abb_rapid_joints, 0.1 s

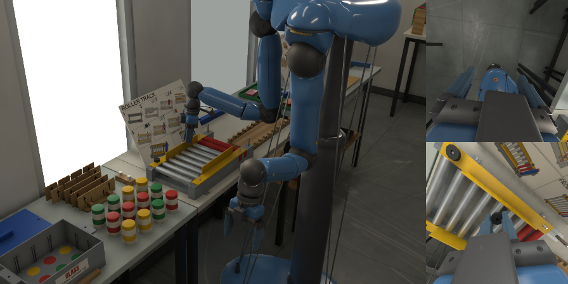R joints 19 -13 123 2 -102 -20, 361 -304 130, 13 0 -99, 2 -100 1, 23. L joints 40 -15 127 0 -103 0, 302 401 147, 13 11 -99, 64 -77 0, 94. Torso joints 777. Base. Camera 623 1502 1081, -18 -87 -47, -98 19 2
T_ROB_R: MoveAbsJ [19.4,-13.1,122.7,2.5,-102.4,-19.9], vmax, fine, tool0;
T_ROB_R: g_MoveTo 23.2;
T_ROB_L: MoveAbsJ [40.0,-14.7,127.0,0.0,-102.6,-0.5], vmax, fine, tool0;
T_ROB_L: g_MoveTo 94.0;
Set_torso [777.2];
Set_base [0.0,0.0,0.0];

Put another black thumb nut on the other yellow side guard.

T_ROB_R: MoveAbsJ [7.3,-16.8,125.7,2.4,-100.9,-15.9], vmax, fine, tool0;
T_ROB_R: g_MoveTo 0.2;
Set_base [-0.1,0.1,0.0];
